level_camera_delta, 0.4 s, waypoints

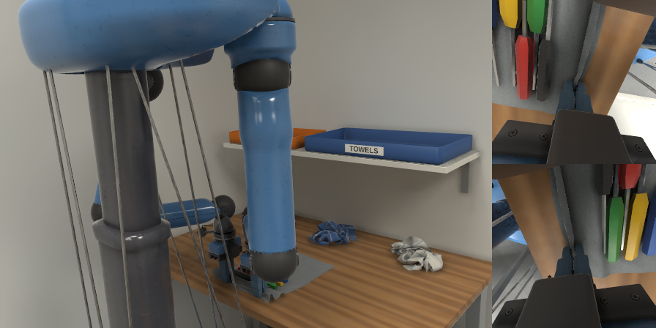R 5 609 1136, 0 100 0, 70 0 71, 7. L -90 609 1236, 0 100 0, -70 0 -71, 6. Camera 623, -1 20 98, 100 5 0

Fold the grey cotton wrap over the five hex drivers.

R501499501500499500499 L500499502500500501499
